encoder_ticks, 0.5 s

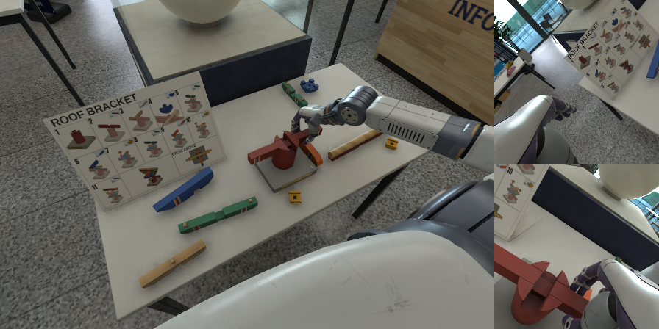R joints -7 71 -10 105 59 -40 24, 489 -429 863, 3 12 -99, 100 1 3, 34, tips 15 22 124, 24 71 125, 6 72 126, -10 40 64, -22 40 57. L joints 93 95 -92 130 -101 55 -161, 430 350 1044, 0 0 -100, -94 34 0, 96, tips 15 12 123, 21 -106 124, 4 -106 125, -13 -107 122, -28 -104 102. Torso joints 734. Base. Camera 114 -34 1436, 51 -27 -82, -47 -88 0
1972,2860,1929,3241,2717,1590,2321,34,15,22,124,24,71,125,6,72,126,-10,40,64,-22,40,57,3107,3126,1001,3522,901,2678,211,96,15,12,123,21,-106,124,4,-106,125,-13,-107,122,-28,-104,102,734,0,0,2048

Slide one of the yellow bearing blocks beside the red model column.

1746,2902,2177,3406,2604,1480,2550,44,15,17,124,24,77,125,6,77,125,-10,40,65,-21,39,60,3107,3126,1001,3523,900,2678,212,96,15,12,123,21,-106,124,4,-106,125,-13,-107,122,-28,-104,102,735,0,0,2048
